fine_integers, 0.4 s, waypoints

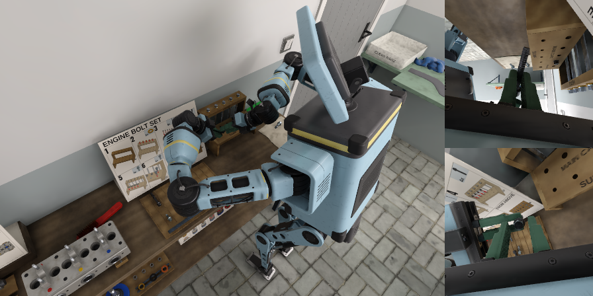R 407 152 212, 63 38 -68, -23 -75 -62, 30. L 426 175 189, -20 -72 -67, 89 -42 19, 9. Base. Camera -86 753 1002, 42 -50 -76, -71 -70 7
40657,15158,21196,-23862,5805,-7613,2968,42559,17462,18858,21135,12190,-7762,850,0,0,0

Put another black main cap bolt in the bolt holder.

40675,15189,21134,-23860,5802,-7608,0,42548,17449,18875,21134,12187,-7764,0,1,18,0
